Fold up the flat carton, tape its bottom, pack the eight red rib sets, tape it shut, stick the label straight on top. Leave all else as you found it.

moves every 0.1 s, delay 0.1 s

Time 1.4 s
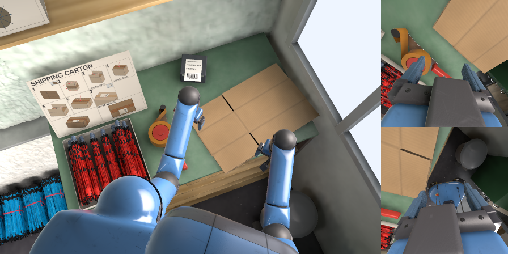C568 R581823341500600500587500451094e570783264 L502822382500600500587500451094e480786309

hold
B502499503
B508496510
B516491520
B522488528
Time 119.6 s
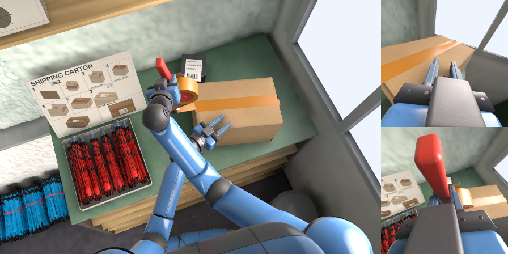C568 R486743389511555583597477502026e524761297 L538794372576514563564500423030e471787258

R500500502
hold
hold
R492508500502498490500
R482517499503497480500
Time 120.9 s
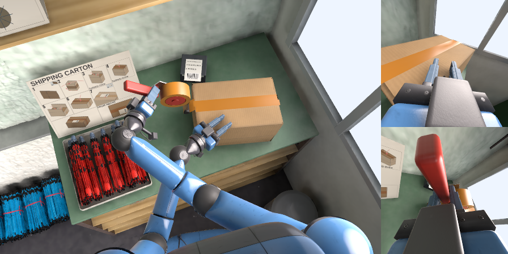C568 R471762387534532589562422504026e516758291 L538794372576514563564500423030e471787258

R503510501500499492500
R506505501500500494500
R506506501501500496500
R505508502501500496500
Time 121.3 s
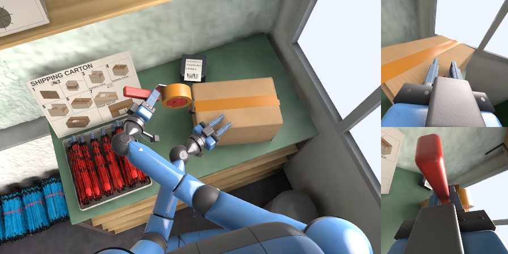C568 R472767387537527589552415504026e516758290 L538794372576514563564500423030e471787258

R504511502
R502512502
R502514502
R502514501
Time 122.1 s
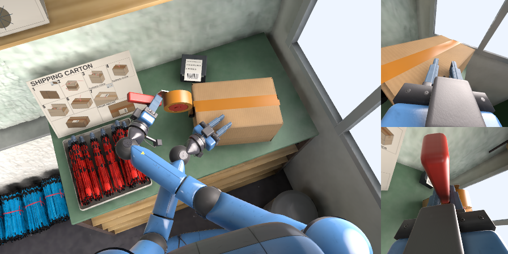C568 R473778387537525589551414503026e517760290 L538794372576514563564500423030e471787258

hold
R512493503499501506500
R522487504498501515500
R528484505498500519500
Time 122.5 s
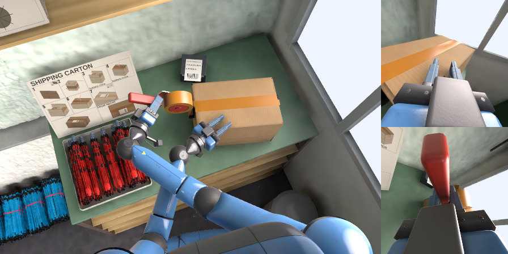C568 R474778387536528589555417504026e519761290 L538794372576514563564500423030e471787258

R530483505498500520500
R530484505498501519500
R529487505498501517500
R526493505498502513500
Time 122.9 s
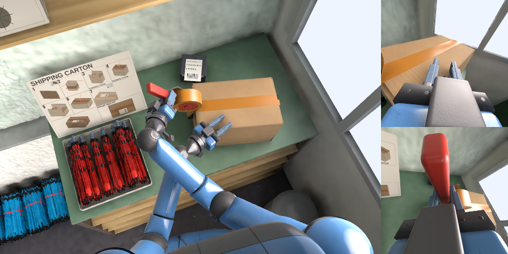C568 R486770388523542588580440508026e530770288 L538794372576514563564500423030e471787258

R523497506498502509500
R517501505499502504500
R511504504
hold
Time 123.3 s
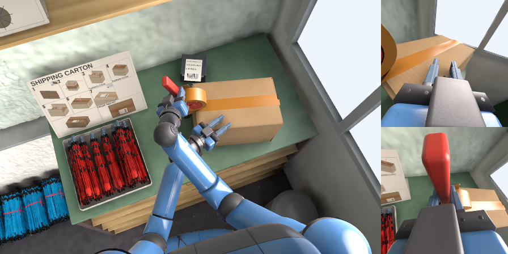C568 R492766389513547587591459508026e536774288 L537794372576514563564500423030e471787258

hold
R494504503498501494500
R482500502499501493500 L501509500
R476490500 L499500500
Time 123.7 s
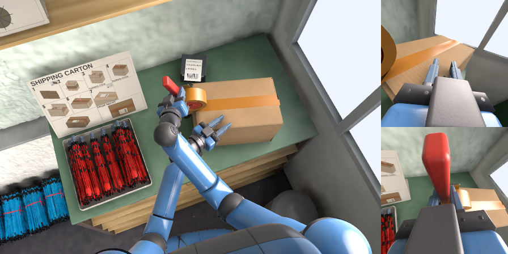C568 R492766389515547587590457508026e535773288 L538794372576514563564500423030e471787258

R475480498500500499500 L493490498
R478474498500500500500 L483486489
R482472496500499500500 L474488480
R489473493502494493500 L473489481501500500500
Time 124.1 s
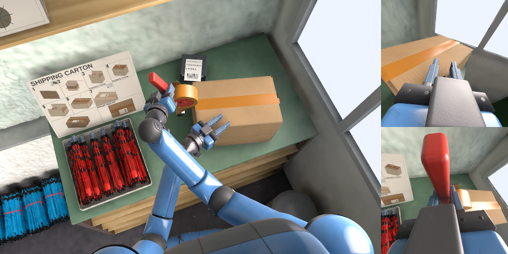C568 R482760390517547586589454507026e526766291 L535791370576517563564499423030e470787256

R496478492504488484500 L477489487
R502485494505486480500 L479490491501501500500
R507489498504486479500 L480492492501502499500
R510494501503487479500 L480494492
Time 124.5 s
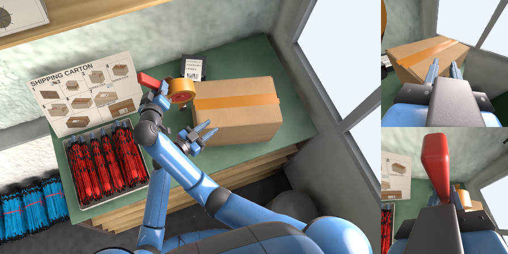C568 R479750387512541591576438518026e525766290 L523786364576517563564500423030e467789249

R513498503503487479500 L479495491
R516502503502487478500 L479496490501501500500
R520504504502487478500 L480497490
R521507503502488478500 L480499490
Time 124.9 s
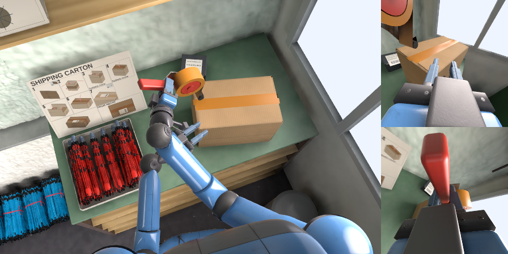C568 R484749388505535594547417529026e532771288 L513784360577515562562500422030e466789245

R522509502503488477500 L481500490
R521511501503488477500 L481501490
R520512499502488478500 L480502490
R518512496502488478500 L480503490499501501500
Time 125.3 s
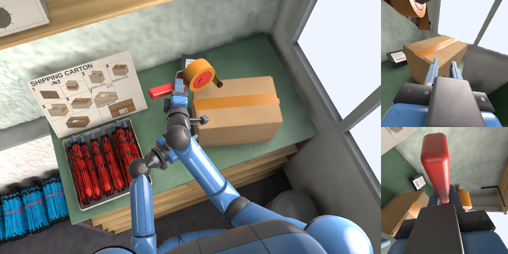C568 R494754389497532595510406532026e542778284 L504784356578515561562501422030e465789241

R516513493503488478500 L481503489
R513514491504488478500 L481503489
R511515489504488478500 L481504489
R506517487503487478500 L480504488499500500500
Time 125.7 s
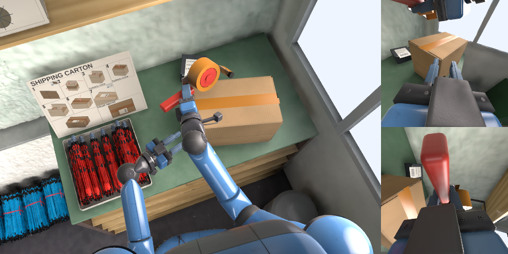C568 R501760387489531594473408527026e551783278 L495785351578516561561501421030e465789238

R502518485503487478500 L480504488
R498519484503487478500 L481505488
R495520483503487479500 L481505488
R492522482503487479500 L481505488
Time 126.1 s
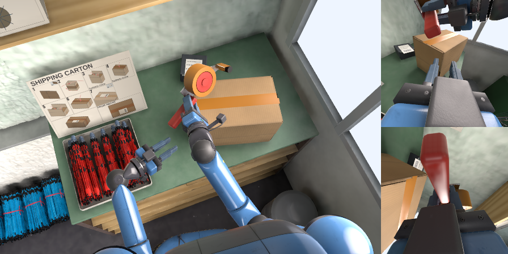C568 R502769380481533592439422515026e557786271 L486787346578517560561500421030e466789236

R489524482503486479500 L482504488500499500500
R487527482503486479500 L482504488
R485530483502486479500 L482504488
R484533484502486480500 L482504488
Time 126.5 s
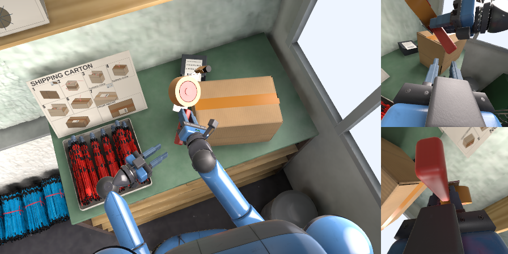C568 R497780373473538589416446497026e561788264 L477789341577517561562500422030e467789234

R484534485502486480500 L483504488
R486539486502485480500 L483504488499499500500
R487542488502485481500 L483503487
R491544491502487483500 L484502488500499500500
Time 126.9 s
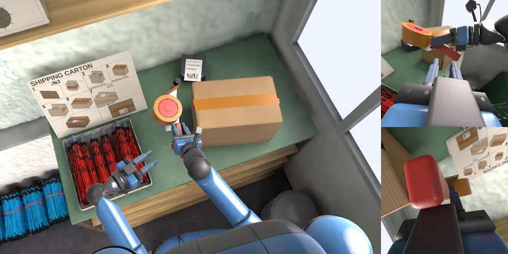C568 R490797366467547582406476476026e563788262 L469791336577517562563499422030e469789233

R494543494501489485500 L486502489
R497543495501490486500 L487502490
R498538497501491488500 L488502491500499501500
R500523498501494493500 L493501495
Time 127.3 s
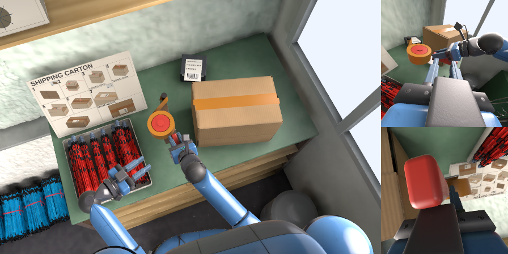C568 R487817363465555576409500458026e563788262 L462792331576517563564499423030e469789233

L498500498
hold
hold
hold
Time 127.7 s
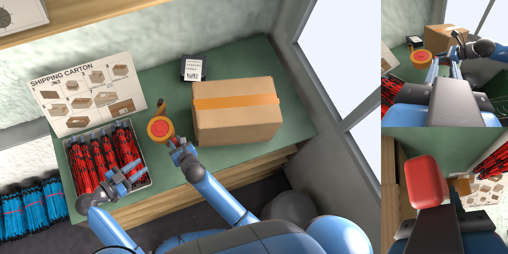C568 R487824363465558574412506453026e563788262 L460793330575518563564500423030e470789233

hold
R500498499
R500497498
R500497498
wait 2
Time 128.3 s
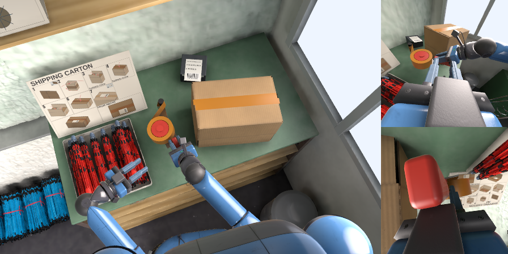C568 R487823363465558574412506453026e563788262 L460793330575518563564500423030e470789233

R498513502499501504500
R497527504498502507500
R498532505498503507500
R498531505498503506500
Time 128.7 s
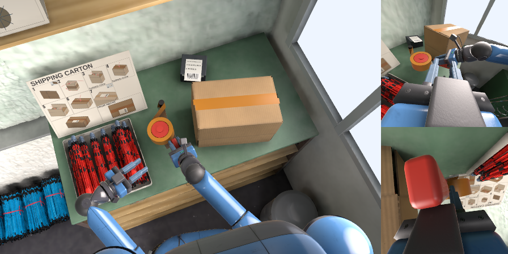C568 R486829364463557573411501455026e562788263 L460793330575518563564500423030e470789233

R498526502499502504500
R499520500500500503500
R500517499
R500514499
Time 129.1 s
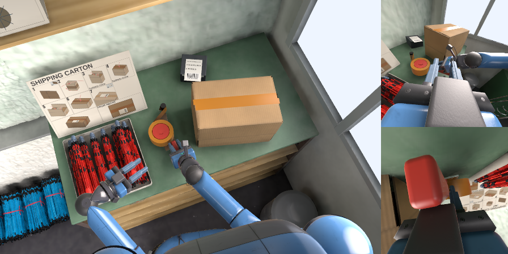C568 R485842365462557573410494457026e560787266 L460793330575518563564500423030e470789233

R500507499
R500501500
hold
R501499499
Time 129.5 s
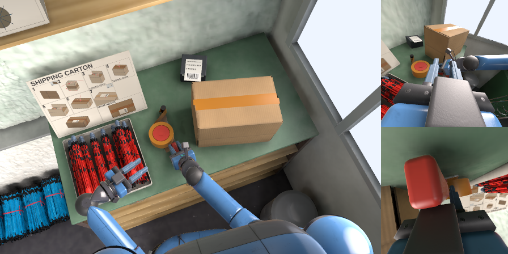C568 R485846365462557573410494457026e559787267 L460793330575518563564500423030e470789233

hold
hold
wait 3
R501500500500501500524
hold
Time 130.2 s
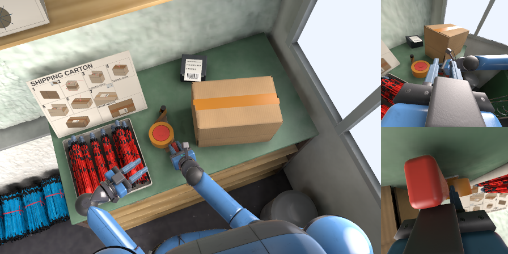C568 R485846365462557573410494457026e559787267 L460793330575518563564500423030e470789233

R501500499500500500500
hold
hold
hold
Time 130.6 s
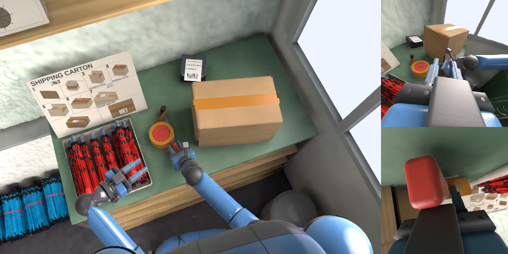C568 R485846365463558573410495458040e558787267 L460793330575518563564500423030e470789233

hold
hold
R501502500496500498500
R502505499488500493500
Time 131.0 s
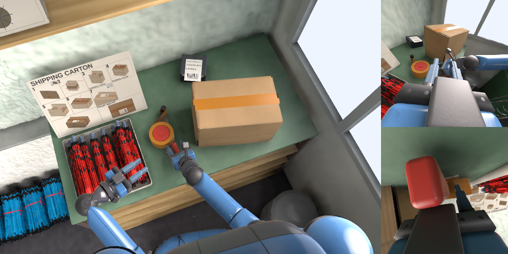C568 R485847365463559572410495458050e559787267 L461793329575518563564500423030e470789233

R501505498483499489500
R501505497481498488500
R502505496481499488500
R502505496481499488500 L500500500
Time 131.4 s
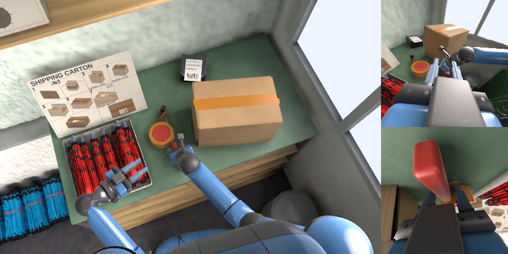C568 R486849364471577556410497457050e554785273 L461793329575518563564500423030e470789233

R501503497485499490500
R501501498
R501500499498500499500
hold
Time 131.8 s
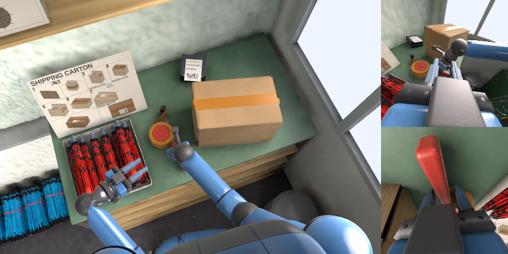C568 R486851362482591538410500456050e548781280 L460793330575518563564500423030e470789233

hold
hold
hold
R499500501
hold
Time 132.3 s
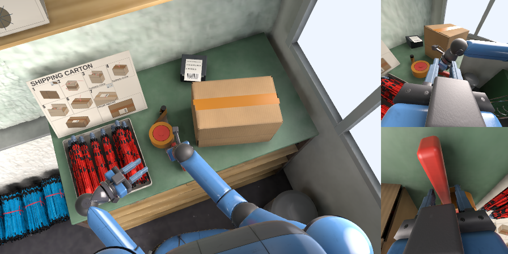C568 R487850362482591538410500456050e548781281 L461793330575518563564500423030e470789233

hold
hold
R499501501500500500460
R498503502500500500460
R498502502500500500460
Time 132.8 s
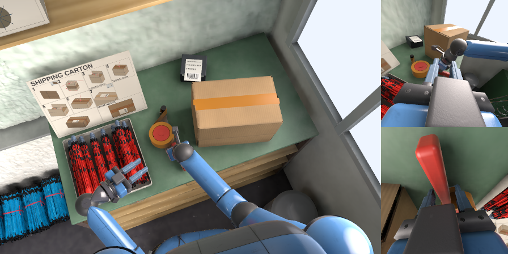C568 R486851363482591538410500456050e548781281 L461793329575518563564500423030e470789233

hold
R500500500500500500465
hold
hold
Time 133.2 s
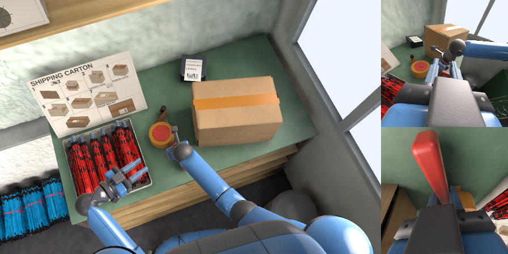C568 R486851364482591538410500456026e547780282 L461793330575518563564500423030e470789233

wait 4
R501501499
hold
hold
R501486500505500503500
R500469502510500505500
R497455504511500505500
R497448502508501505500 L501499499
